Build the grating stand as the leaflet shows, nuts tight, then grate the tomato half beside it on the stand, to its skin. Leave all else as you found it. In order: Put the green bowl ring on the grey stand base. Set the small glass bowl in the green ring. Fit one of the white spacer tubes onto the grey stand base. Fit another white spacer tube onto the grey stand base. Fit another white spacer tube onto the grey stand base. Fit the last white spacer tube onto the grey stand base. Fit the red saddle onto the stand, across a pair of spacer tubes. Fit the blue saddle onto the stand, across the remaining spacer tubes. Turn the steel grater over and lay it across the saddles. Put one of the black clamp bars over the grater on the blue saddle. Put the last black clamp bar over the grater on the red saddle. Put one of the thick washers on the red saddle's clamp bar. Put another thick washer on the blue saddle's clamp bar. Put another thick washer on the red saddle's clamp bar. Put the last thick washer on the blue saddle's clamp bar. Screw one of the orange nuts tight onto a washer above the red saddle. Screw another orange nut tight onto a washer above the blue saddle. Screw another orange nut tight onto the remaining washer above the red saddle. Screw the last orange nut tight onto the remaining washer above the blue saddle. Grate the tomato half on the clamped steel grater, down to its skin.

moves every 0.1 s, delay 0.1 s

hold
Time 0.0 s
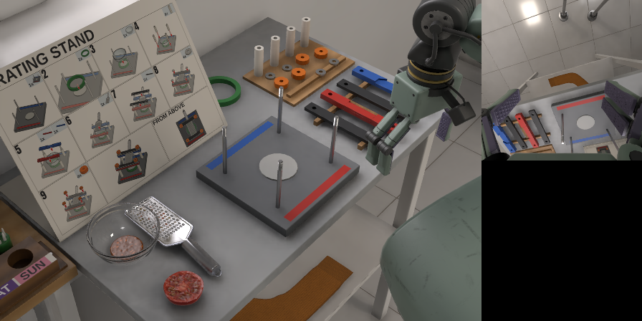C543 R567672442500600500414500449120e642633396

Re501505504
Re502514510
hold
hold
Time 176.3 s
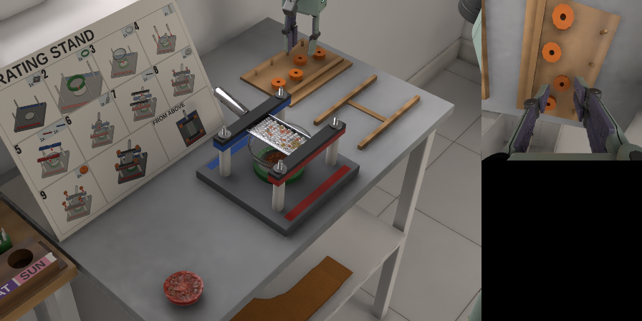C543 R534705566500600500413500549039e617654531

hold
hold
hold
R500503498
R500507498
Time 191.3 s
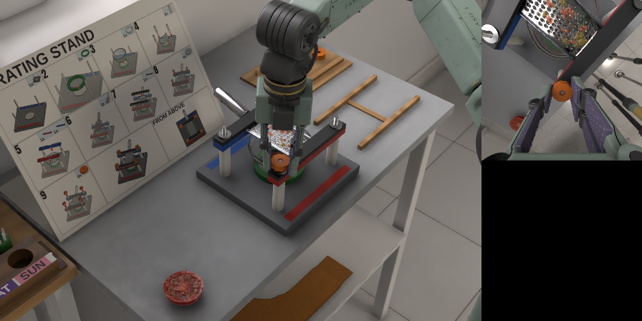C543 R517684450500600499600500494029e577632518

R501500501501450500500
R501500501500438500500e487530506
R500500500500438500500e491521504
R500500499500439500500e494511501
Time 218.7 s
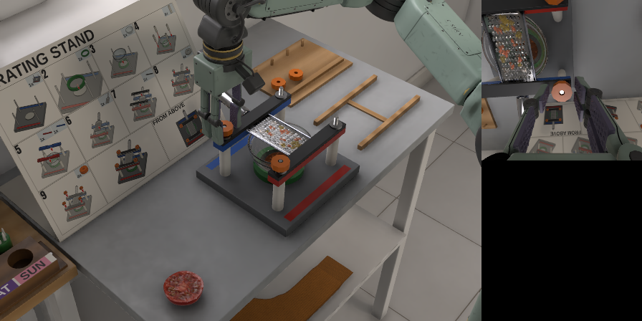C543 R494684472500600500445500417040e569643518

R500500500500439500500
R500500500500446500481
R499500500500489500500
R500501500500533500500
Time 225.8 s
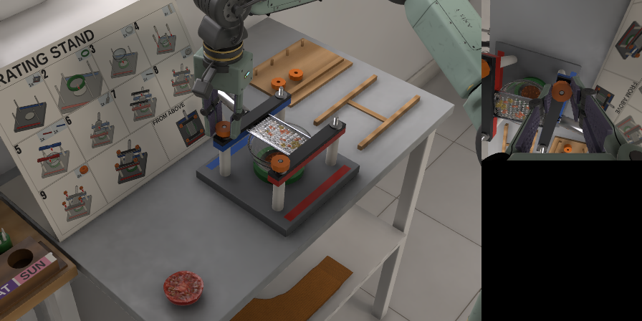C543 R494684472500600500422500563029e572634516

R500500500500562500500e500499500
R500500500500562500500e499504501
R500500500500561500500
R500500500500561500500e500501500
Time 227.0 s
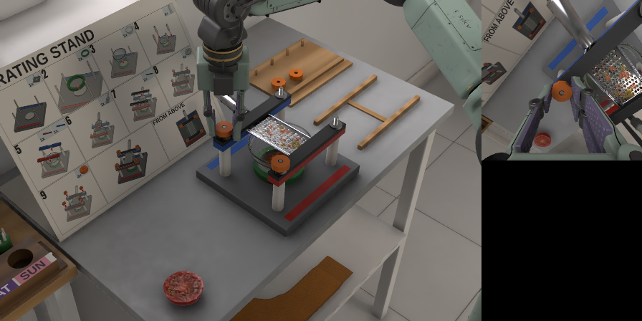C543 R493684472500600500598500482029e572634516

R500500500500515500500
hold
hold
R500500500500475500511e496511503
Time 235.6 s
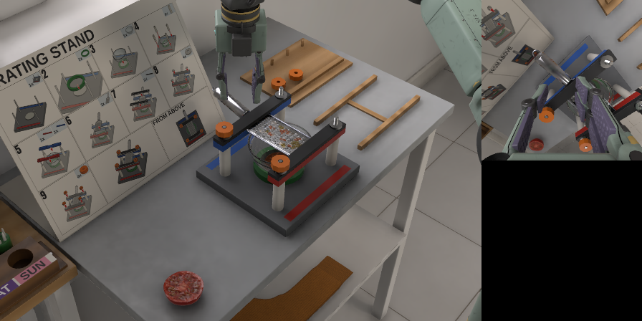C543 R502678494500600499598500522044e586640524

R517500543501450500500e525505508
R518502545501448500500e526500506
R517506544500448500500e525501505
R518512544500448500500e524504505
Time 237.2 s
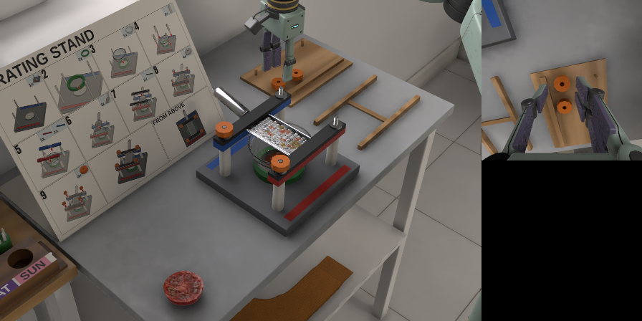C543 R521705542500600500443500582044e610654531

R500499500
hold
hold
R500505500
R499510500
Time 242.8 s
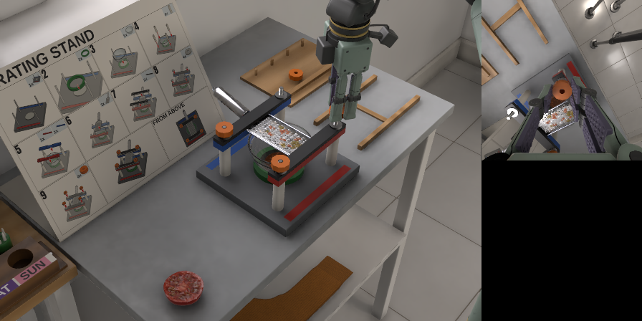C543 R543679479500600500525500403029e614644529

R501505500
R500506500
R500506500
R500505500
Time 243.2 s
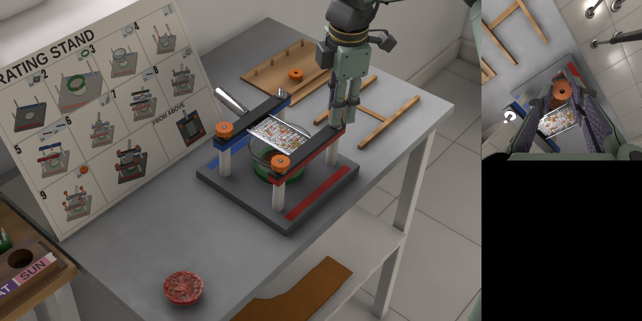C543 R543681479500600500526500403029e615645529

R500503500
R500500500
hold
hold
hold
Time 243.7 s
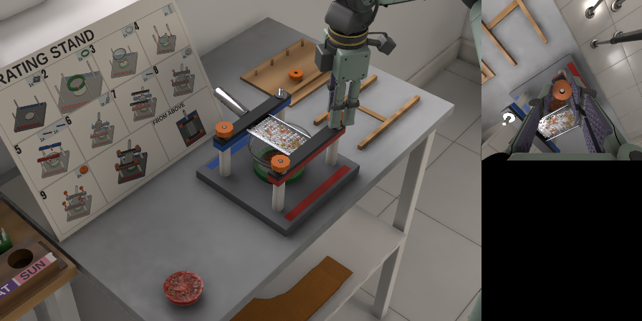C543 R543682480500600500525500403029e615646529

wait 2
R500500500500524500500
R500501500500549500500
R500501499500560500500e518464486
R500501499500562500500e515467486
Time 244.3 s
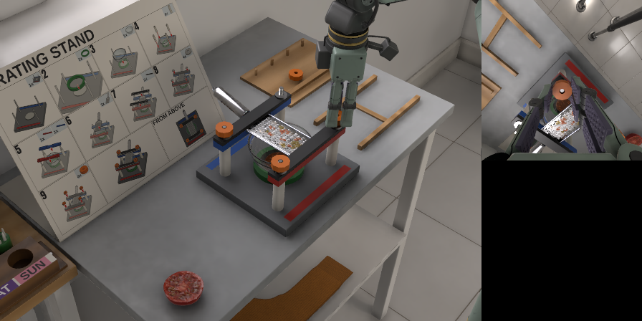C543 R543682479500600500481500402029e619636526

R500501500500560500500e507484492
R500501500500560500500e501497498
R500501500500560500500e498503501
R500501499500561500500e498502501
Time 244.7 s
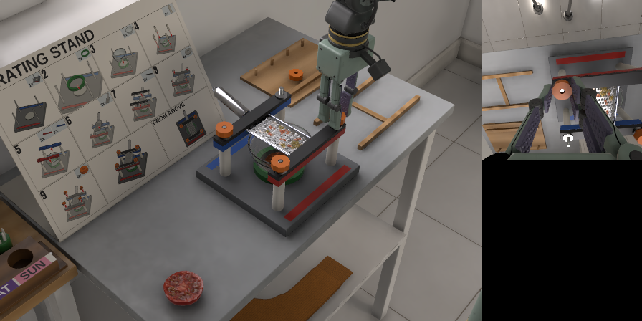C543 R544682479500600500412500452029e621632524

R500501500500561500500e498501500
R500501500500560500500e500497498
R499501500500561500500e500498499
R499501500500562500500e498502501
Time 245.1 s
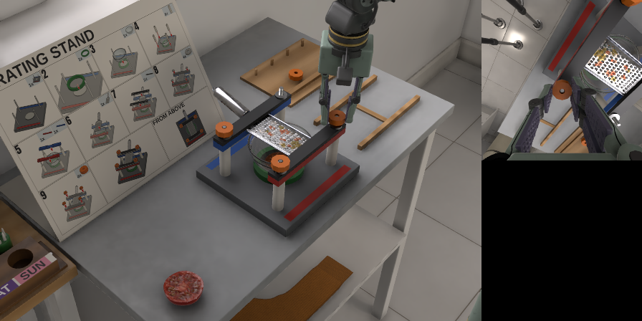C543 R543682479500600500403500526029e621632524

R499501500500562500500e497506503
R500501500500562500500e499502501
R500501500500562500500e500499500
R500501500500557500500e499501501
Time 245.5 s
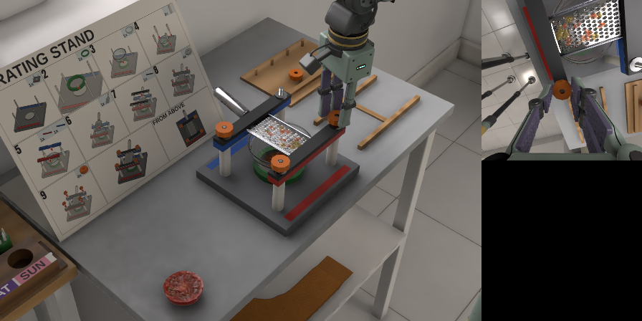C543 R543682479500600500470500595029e621632524

R500501500500545500500
R500501500500530500500e502496498
R500501500500522500500e499505502
R500501500500520500500e498506503
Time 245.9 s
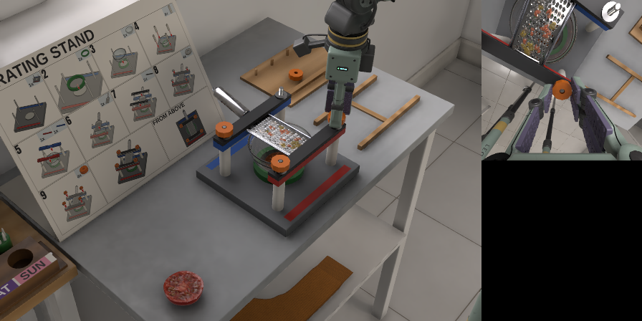C543 R543682479500600500528500596029e621632524

R500501500500520500500
R500501500500523500500e500501501
R500501501500536500500e501501500
R500501501500551500500e501501500
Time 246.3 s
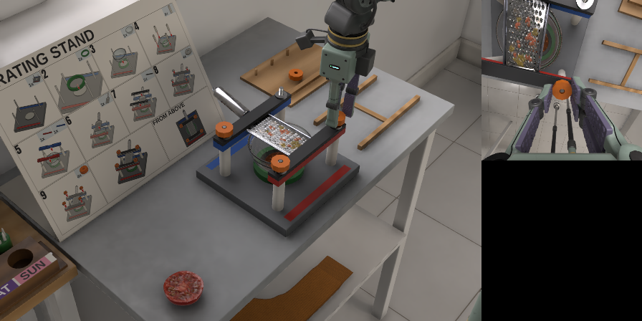C543 R543682479500600500558500582029e621632524

R500501501500559500500e500502501
R500501501500561500500e500502501
R500501500500562500500e500501501
R500501500500555500511e501501501
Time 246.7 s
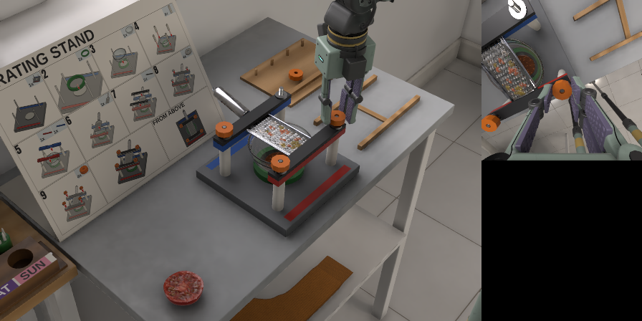C543 R543682479500600500599500512029e621632524

R500501500500513500500
R500500500500468500500e490526512
R500499500500443500500e488527512
R500500500500439500500e492517507
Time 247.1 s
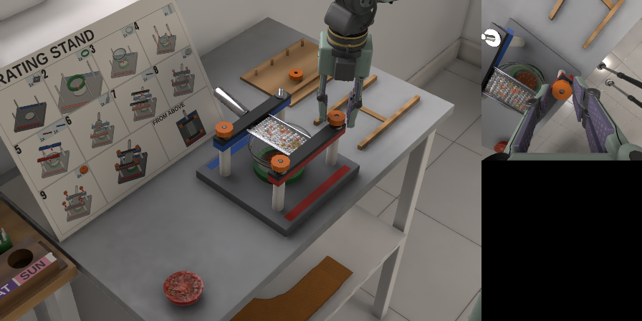C543 R543682479500600500600500501040e619637526

R500500500500439500500e497505502
R500500500500440500500e501498499
R500500500500439500500e501498499
R500500500500439500500e499503501
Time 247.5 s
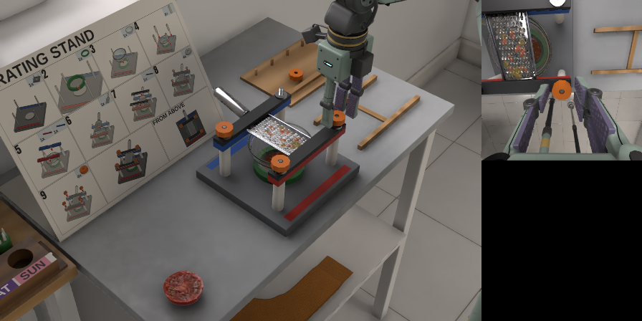C543 R543682479500600500554500584040e617641528

R500500500500439500500e499502501
R500500500500439500500e502496499
R501500500500440500500e501498499
R501500500500439500500e498504501
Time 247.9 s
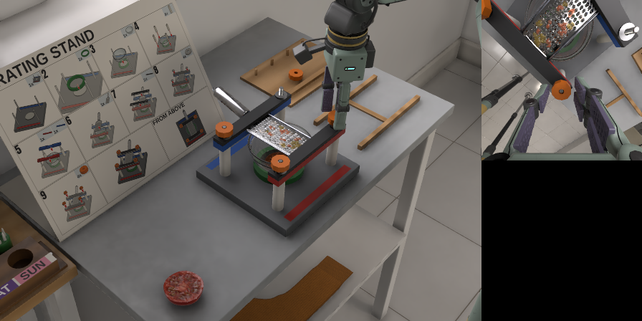C543 R543682479500600500480500598040e617641528

R500500500500438500500e498503501
R500500500500439500500e502497499
R500500500500439500500e501498499
R500500500500439500500e500499499
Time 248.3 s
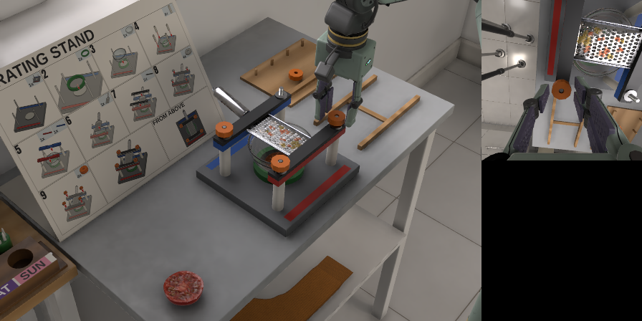C543 R543682479500600500407500537040e617641528

R500500500500438500500e499500500
R500500500500439500500e500498499
R500500500500439500500e499500500
R500500500500440500500e500500500
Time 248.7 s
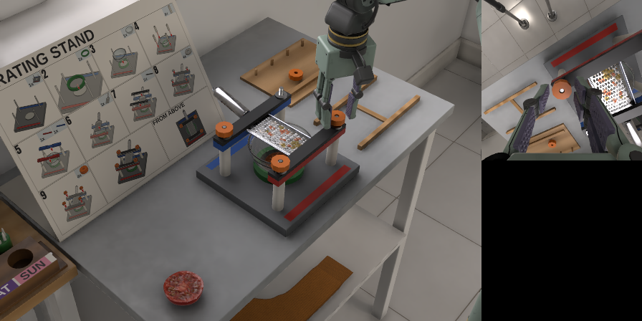C543 R543682479500600500413500451040e617641528

R500500500500439500500e499501500
R500500500500439500500e501500500
R500500500500439500500e495509503
R500500500500447500481
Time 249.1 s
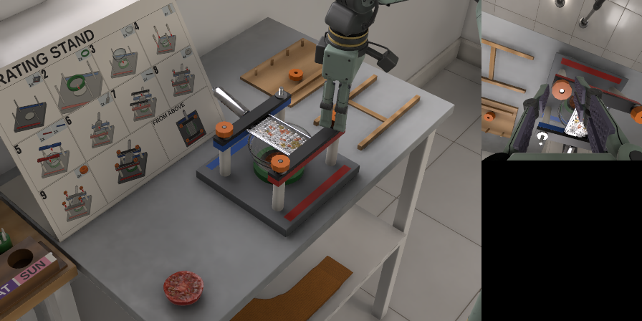C543 R543682479500600500483500401040e616643529

R500500500500489500500
R500500500500532500500e509481493
R500500500500556500500
R500500499500560500500
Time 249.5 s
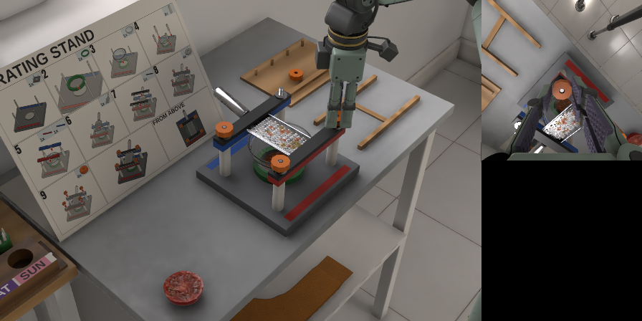C543 R543682480500600500492500400030e617642528

R500500499500561500500e510477490
R500500499500561500500e504490495
R500500499500560500500e500498499
R500500499500561500500e499501501
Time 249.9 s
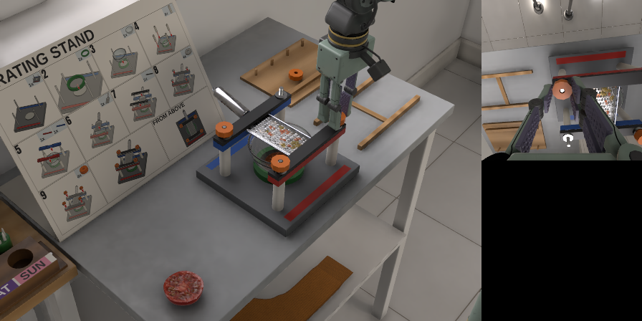C543 R543682479500600500412500452029e621632524

R499500499500561500500e499500501
R499500500500562500500e499500500
R499500500500562500500e499503502
R499500500500560500500e500500500
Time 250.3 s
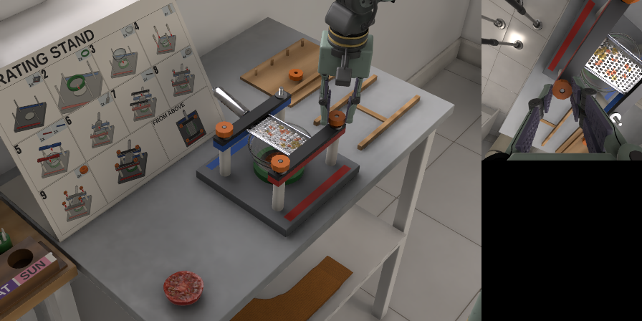C543 R544682479500600500407500538029e621633524

R499500500500561500500e501497499
R499500500500562500500e500500500
R499500500500561500500e500501501
R499500501500561500500e500503502
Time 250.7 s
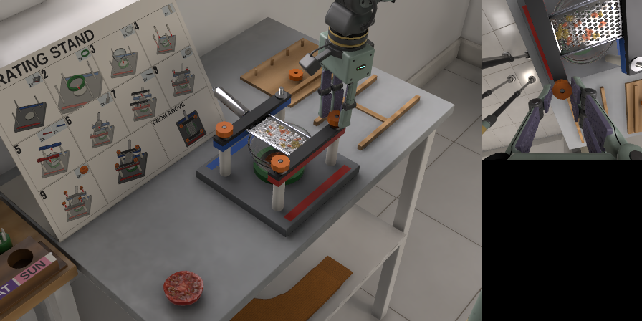C543 R543682479500600500469500595029e621632524

R500500501500562500500e499504502
R500500501500558500500e501500500
R500500501500544500500e502496498
R500500501500530500500e500501500
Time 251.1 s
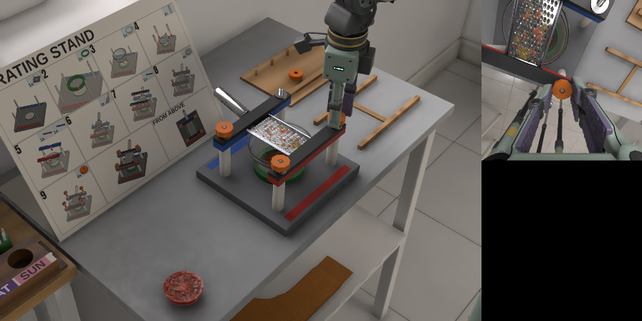C543 R543682479500600500552500586029e621632524

R500500501500522500500e499505502
R500500501500521500500
R500500501500520500500e501499500
R500500501501523500500e499504503
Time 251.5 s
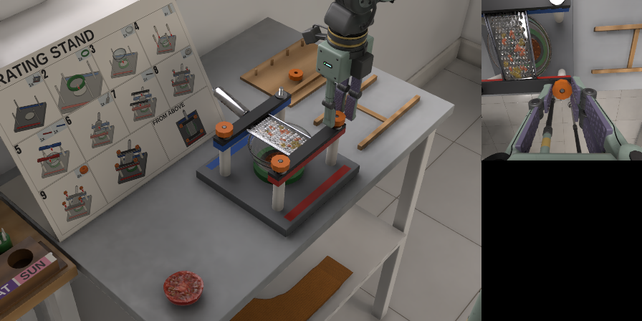C543 R543682479500600500577500564029e621632524

R501500501501536500500e500502501
R501500501500551500500e501498498
R501500501500559500500e502497498
R501500500500557500500e499502501
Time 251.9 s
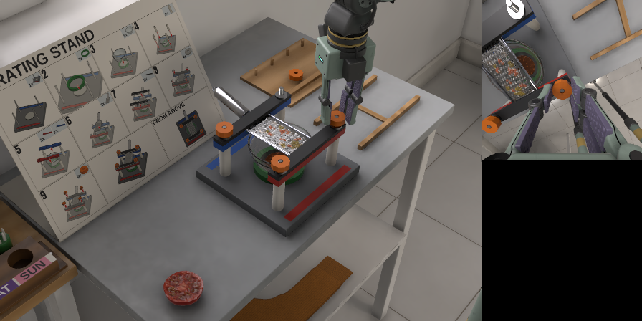C543 R543683479500600500599500510029e621632524

R501500500500536500500e498504502
R501500500500515500500
hold
hold
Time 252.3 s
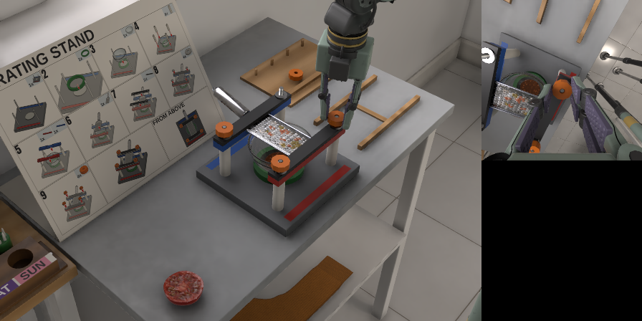C543 R543683479500600500594500467029e621633525

R501500500500475500511
R501500500500450500500e486530512
R501500500500439500500e488525510
R500500500500438500500e496508503
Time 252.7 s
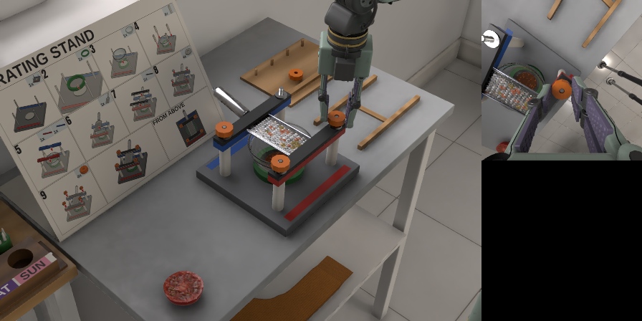C543 R543683479500600500599500511038e617641528

R500500500501438500500e500501501
R500500500500438500500e500502501
R500500500500438500500e499500500
R500500500500438500500e501497499
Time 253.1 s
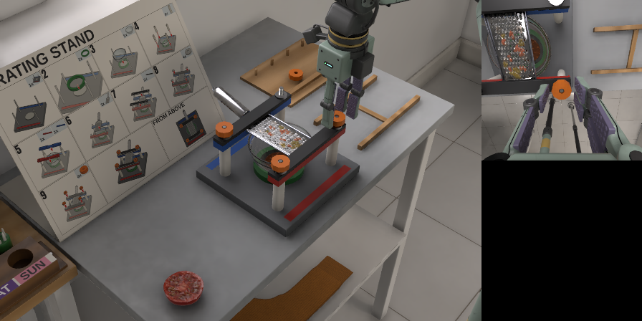C543 R543682479500600500555500584040e617641528

R500500500500438500500e499501500
R500500500500440500500e498502500
R500500500500439500500e500500500
R500500500500439500500e501497499
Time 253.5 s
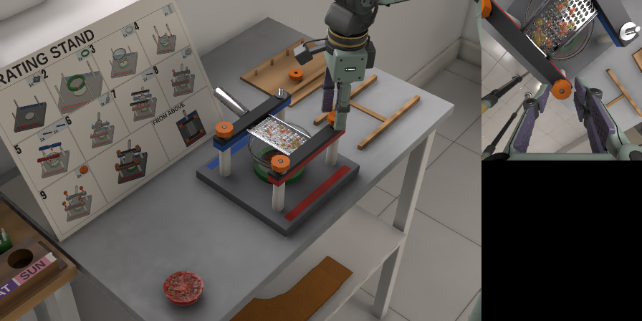C543 R543682479500600500469500595040e617641528

R500500500500438500500e499501500
R500500500500439500500e499501500
R500500500500440500500e501498499
R500500500500439500500e501497499
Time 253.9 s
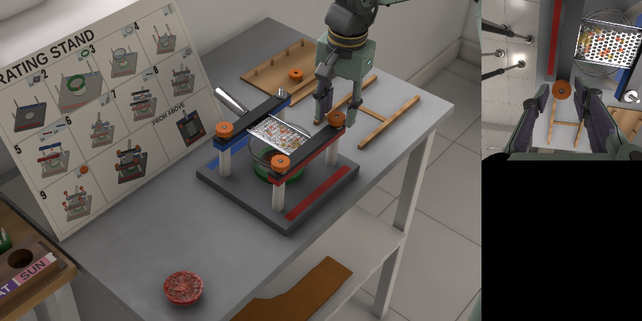C543 R543682479500600500407500537040e617641528

R500500500500438500500e499502501
R500500500500439500500e499503501
R500500500500438500500e501498499
R500500500500439500500e501498499
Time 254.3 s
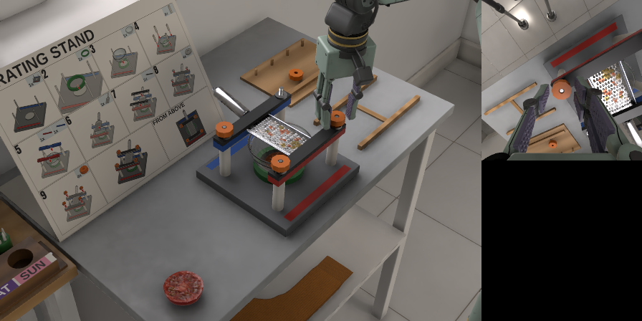C543 R543683479500600500412500452040e617641528

R500500500500438500500e498503501
R500500500500438500500e498503501
R500500500500438500500e497504501
R500500500500447500481e498503501
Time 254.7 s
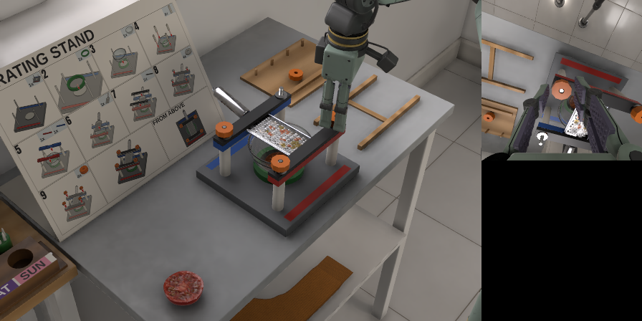C543 R543682479500600500482500402040e616643529

R500500500500488500500
R500500500501533500500e512473490
R501500500501556500500
R501500500500560500500e511478490
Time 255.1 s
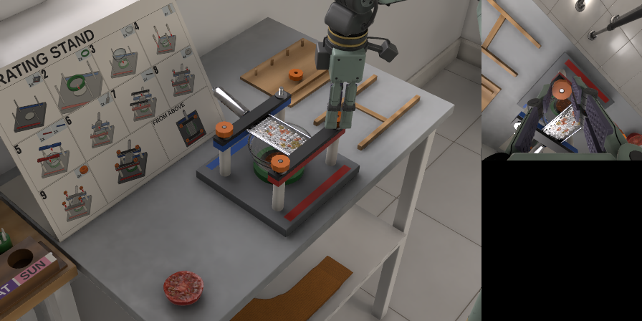C543 R543683479500600501481500402030e620634525

R501500500499561500500e503495497
R500500499499562500500e501498499
R500500499500562500500e500498499
R500500499500562500500e500500500
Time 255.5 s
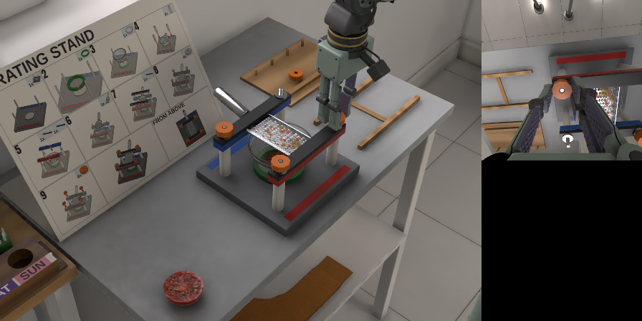C543 R543683480500600500412500452029e621632524

R500500499500560500500e500502501
R500500499500560500500e499502501
R500500499500562500500e499503502
R499500499500561500500e500499500
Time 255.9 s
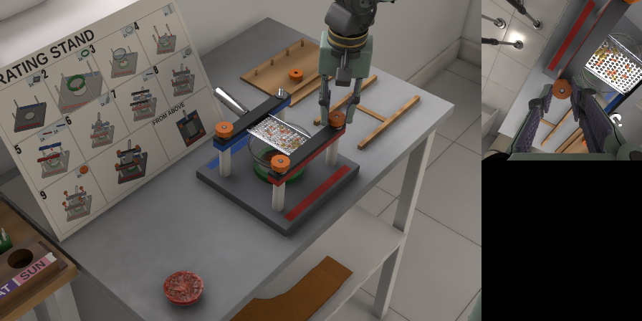C543 R544683479500600500407500537029e621633525

R499500500500562500500e501499500
R499500500500560501500e499503501
R499500500500562501500e500501500
R499500500500562500500e500499500
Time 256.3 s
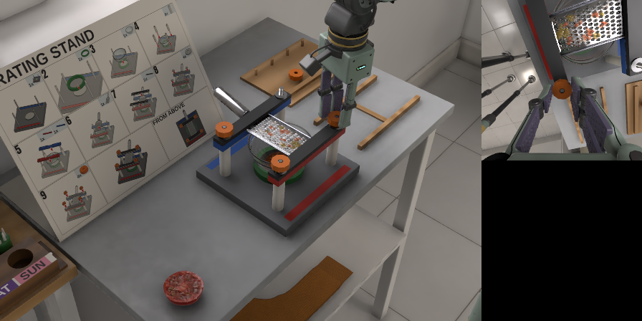C543 R544683479500600500469500595029e621633525

R499500500500562500500e501497499
R499500500501561500500e500499500
R499500501501562500500e499502501
R500500501501561500500e500499499
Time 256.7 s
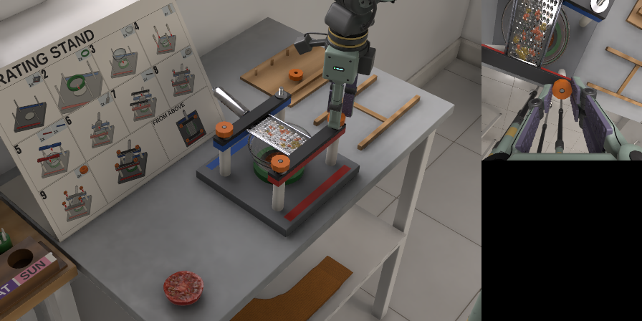C543 R543683479500600500554500584029e621633525

R500500501501561500500e501497499
R500500501500562500500e500500500
R500500501500562500500e498504502
R500500501500558500500e503493496
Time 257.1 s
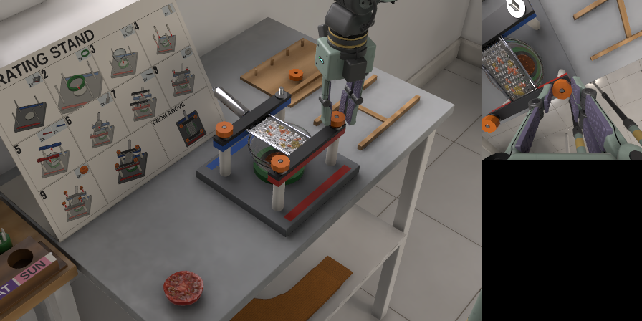C543 R543683479500600500599500511029e621633525

R500500501500537500500
R501500501501514500500
hold
hold
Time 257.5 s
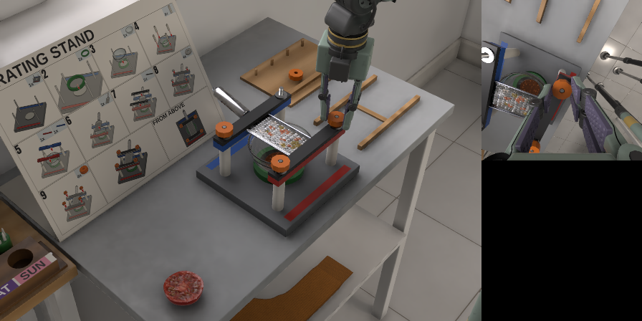C543 R543683479500600500595500468029e622630523

R501500501500475500511
R501500501500451500500e487530514
R500500500500440500500
R500500499501438500500e487522509
